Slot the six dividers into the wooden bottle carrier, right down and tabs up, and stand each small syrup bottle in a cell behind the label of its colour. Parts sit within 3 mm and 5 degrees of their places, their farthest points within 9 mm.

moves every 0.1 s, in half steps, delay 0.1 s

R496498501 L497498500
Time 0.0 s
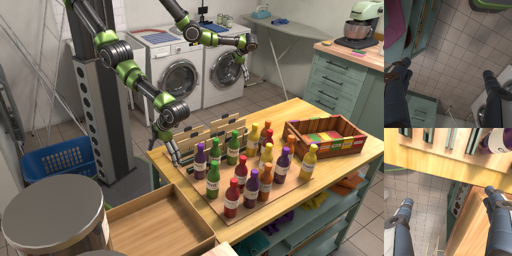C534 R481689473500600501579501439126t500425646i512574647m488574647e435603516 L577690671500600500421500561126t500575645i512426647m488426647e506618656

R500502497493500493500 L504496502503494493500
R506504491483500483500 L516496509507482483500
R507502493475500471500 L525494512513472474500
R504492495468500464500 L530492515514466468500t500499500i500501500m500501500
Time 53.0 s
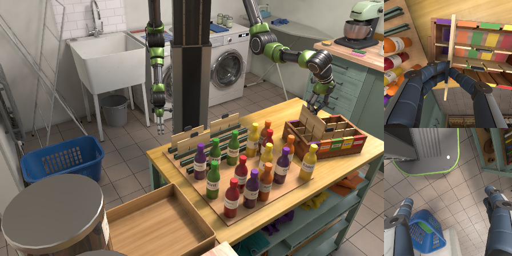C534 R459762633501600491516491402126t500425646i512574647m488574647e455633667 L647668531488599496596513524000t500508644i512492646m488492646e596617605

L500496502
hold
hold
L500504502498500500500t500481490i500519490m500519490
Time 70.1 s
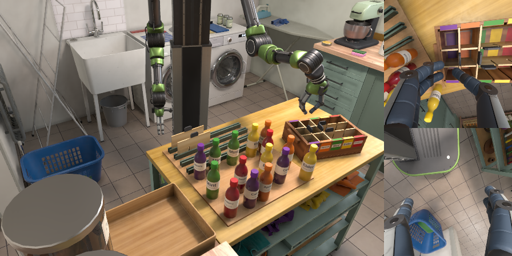C534 R459762633501600491516491402126t500425646i512574647m488574647e455633667 L637668531490600500599510504014t500516645i512485647m488485647e591621608

L344496482500536500500
L344498482500536500500
L342498483500538500500
L344498484500538502500
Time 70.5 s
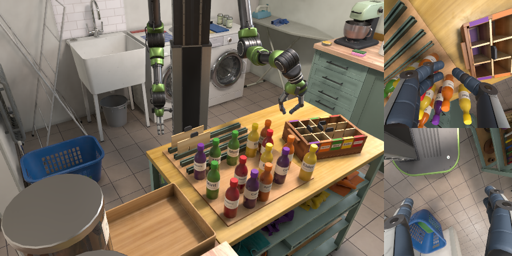C534 R459762633502600491516491402126t500425646i512574647m488574647e455633667 L613668528491600502598509484014t500516645i512485647m488485647e580625611

L344500484500536502500
L344500482500536502500
L344500482500536500500
L344500482500538500500
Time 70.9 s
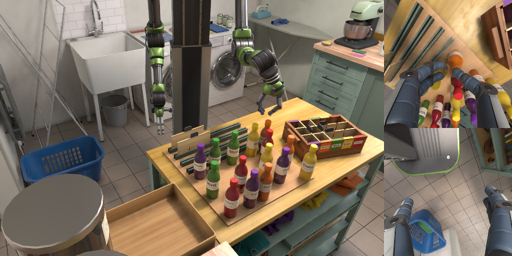C534 R459762633502600491516491402126t500425646i512574647m488574647e455633667 L589668525491600504593509465014t500516645i512485647m488485647e572627613

L344498482500538500500
L344498484500536500500
L344498484500536502500
L344500484498536502500
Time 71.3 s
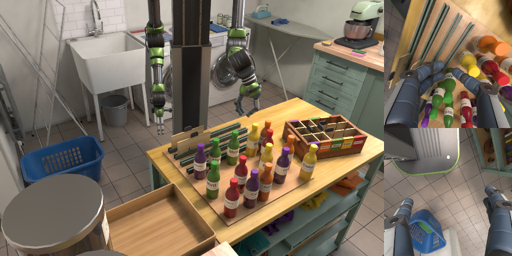C534 R459762633502600491516491402126t500425646i512574647m488574647e455633667 L564668521493600506585509447014t500516645i512485647m488485647e564627612

L344500482498536502500
L344504482498536500500
L346512482500536500500
L348520483500536502500
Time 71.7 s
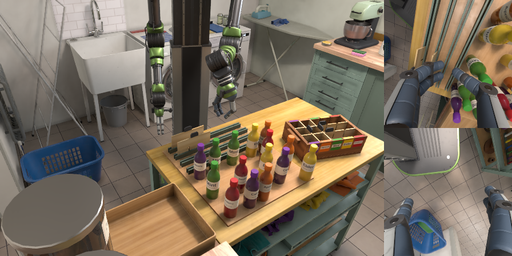C534 R459762633502600491516491402126t500425646i512574647m488574647e455633667 L540668518494600507573509432014t500516645i512485647m488485647e555624609

L356540484500534502500
L370560487498532502500
L402578490498524502500
L435584496498516502500
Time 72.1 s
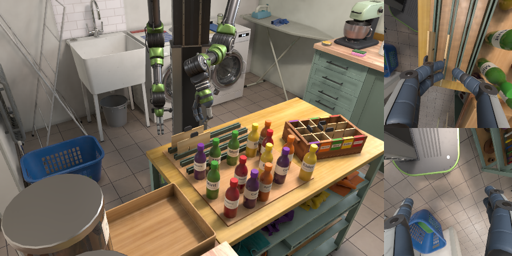C534 R458762633502600491516491402126t500425646i512574647m488574647e455633667 L518675515496600508559509420014t500516645i512485647m488485647e546620605

L469564499
L489536502
hold
hold
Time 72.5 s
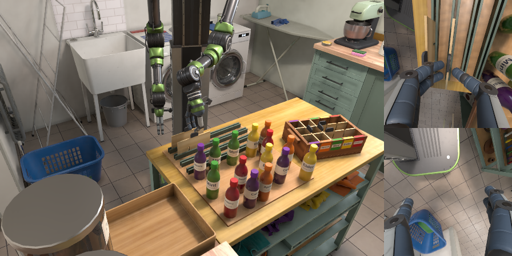C534 R458762633502600491516491402126t500425646i512574647m488574647e455633667 L512684515496600507555508417014t500516645i512485647m488485647e542617603

L502500502500500500500
hold
hold
hold
hold
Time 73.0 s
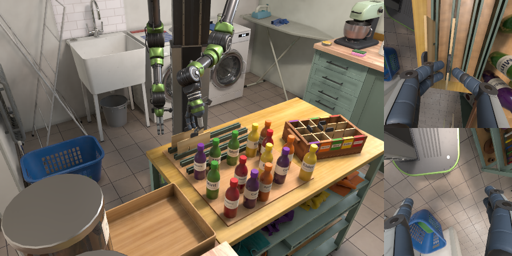C534 R458762633502600491516491402126t500425646i512574647m488574647e455633667 L512685515496600507555508417014t500516645i512485647m488485647e542617603

hold
hold
L503500503
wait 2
L503514505
L505528507500502502500t500497501i500505500m500505500
L505542507t500496501i500506500
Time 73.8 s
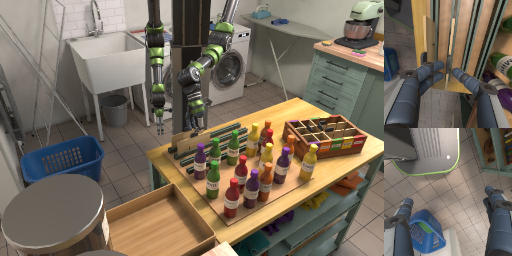C534 R459762633502600491516491402126t500425646i512574647m488574647e455633667 L512686515496600507555508417014t500516645i512485647m488485647e542617603

L505548507t500495500i500506500m500505500
L503536505t500494500i500506500m500506500
Lt500494500i500506500m500505500
Lt500499499i500502499m500501499
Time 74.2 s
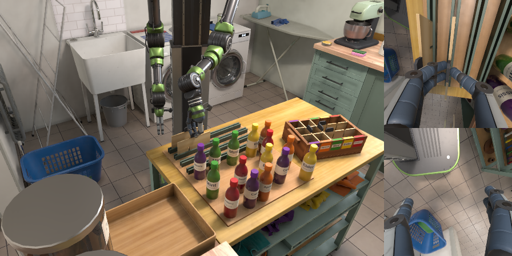C534 R459762633502600491516491402126t500425646i512574647m488574647e455633667 L513693516495600507554509416002t500511646i512491648m488491647e542617603

Lt500491495i500508496m500507496
Lt500482490i500515492m500514493
Lt500477487i500519490m500518491
hold
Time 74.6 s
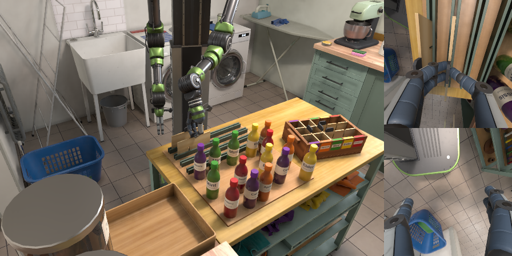C534 R459762633502600491516491402126t500425646i512574647m488574647e455633667 L513693516495600507554509416000t500509645i512493647m488492646e542617602

hold
L500474502t500479488
L500446502
L500410502
L502384502
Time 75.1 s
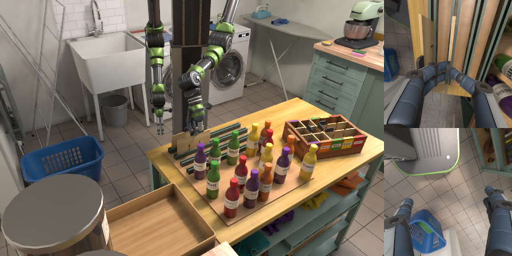C534 R459762633502600491516491402126t500425646i512574647m488574647e455633667 L512689515495600507554509416000t500508644i512493647m488492646e542617603

L503368503
L502360502
L502358502
L502358502
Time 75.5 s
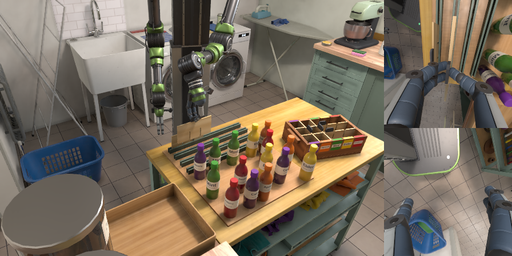C534 R459762633502600491516491402126t500425646i512574647m488574647e455633667 L513669515495600507554509416000t500508644i512493647m488492646e543618604

L502356502
L501358504
L501358504
L501358504
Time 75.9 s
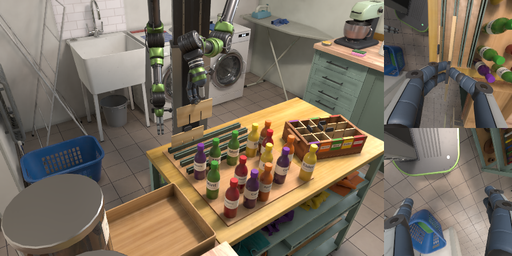C534 R459762633502600491516491402126t500425646i512574647m488574647e455633667 L513647515495600507554509416000t500508644i512493647m488492646e542616602

L503358503
L503360503
L503376503
L502398502
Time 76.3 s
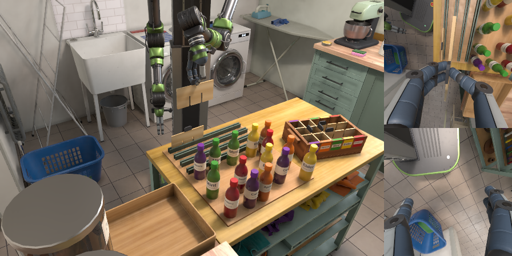C534 R459762633502600491516491402126t500425646i512574647m488574647e455633667 L513626515495600507554509416000t500508644i512493647m488492646e539610596

L501432504
hold
hold
hold
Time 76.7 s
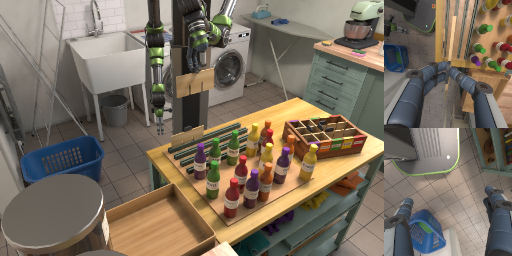C534 R458762633502600491516491402126t500425646i512574647m488574647e455633667 L513615515495600507554509416000t500508644i512493647m488492646e537605592

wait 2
R502502502 L502502502
R502512502e500514500 L502512502e500512498
R502528500e500530500 L503528503e500528498
R500546500e500546498 L503546503t500480489i500519490e500546500
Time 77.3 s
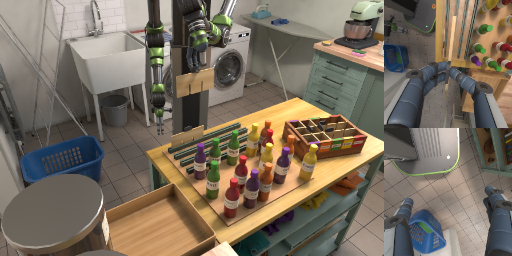C534 R459763633502600491516491402126t500425646i512574647m488574647e455633667 L513615515495600507554509416000t500508644i512493647m488492646e537605592

R500562500e502558490 L503560503e502556502
R500568502e503562486 L502566502e502562502
R502566502e500562490 L502564502e502560502
R502560502e499558496 L502560502e500558500
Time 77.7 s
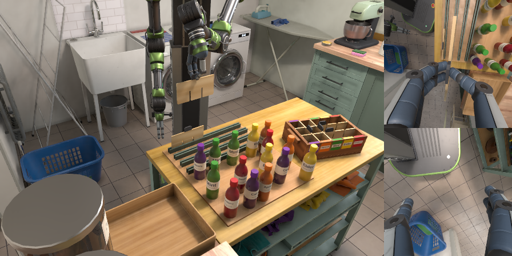C534 R458771632502600491516491402126t500425646i512574647m488574647e455641666 L513624515495600507554509416000t500508644i512493646m488492646e537613592

R502556502e498558500 L502556502e500556500
R502554502e500556502 L502552502e498556498
R502554502e500558502 L502554502e498556498
R502556502e500558500 L502554502e500556500
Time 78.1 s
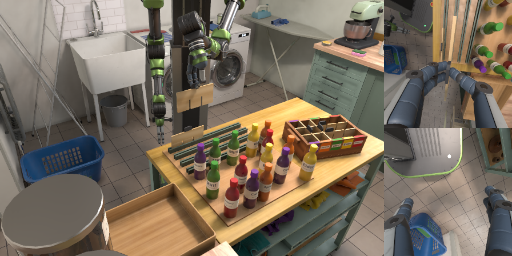C534 R459781633502600491516491402126t500425646i512574647m488574647e455650665 L513633515495600507554509416000t500508644i512493646m488492646e537622592

R500556502e500558500 L502556502e500556500
R500554502e500556502 L502552502e498556498
R500544500e499554514 L501542504e497552495
L503526505
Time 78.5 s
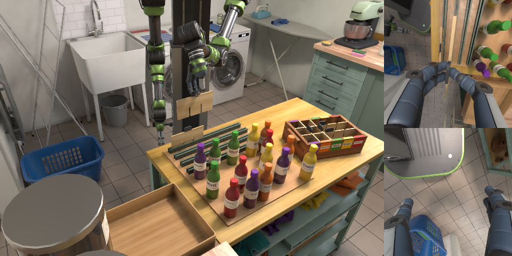C534 R458790633502600491516491402126t500425646i512574647m488574647e455659665 L513642515495600507554509416000t500508644i512493646m488492646e537631592

R502512502
hold
L502500502
hold
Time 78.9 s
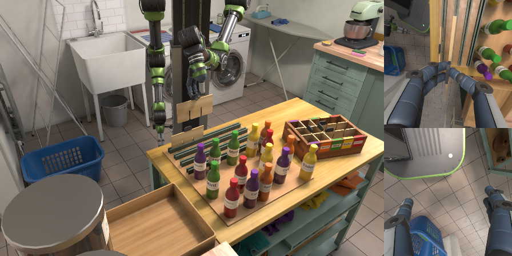C534 R459793633502600491516491402126t500425646i512574647m488574647e455663667 L513645516495600507554509416000t500508644i512493646m488492646e537636592

hold
hold
L531494490500492500500
L560490479500486500500
L600490465500478500500
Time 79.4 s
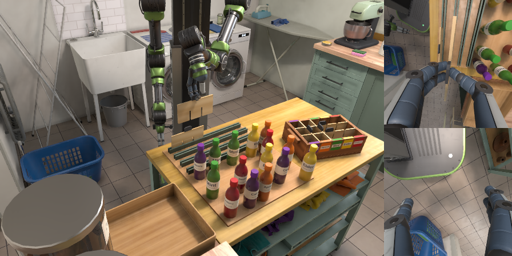C534 R459793633502600491516491402126t500425646i512574647m488574647e455663667 L514645515495600507555509417000t500508644i512493646m488492646e537635591

L626492458500472500500
L643494458500470500500
L650496462500468500500
L654498469500468500500
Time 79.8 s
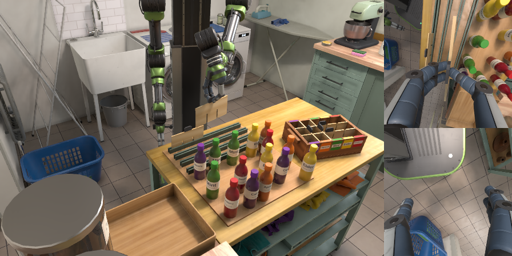C534 R459793633502600491516491402126t500425646i512574647m488574647e455663667 L533644508494600507567509426000t500508644i512493646m488492646e545634587

L655498475500466500500
L657498478500466500500
L658498482500468500500
L658500488500468500500
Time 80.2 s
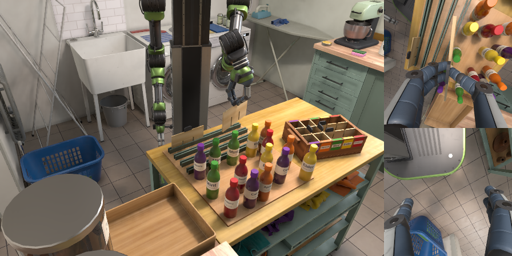C534 R459793633502600491516491402126t500425646i512574647m488574647e455663667 L557644503492600506579510439000t500508644i512493646m488492646e556633584

L658498498500468500500
L656498506500468500500
L657498511500468500500
L656498516500468500500
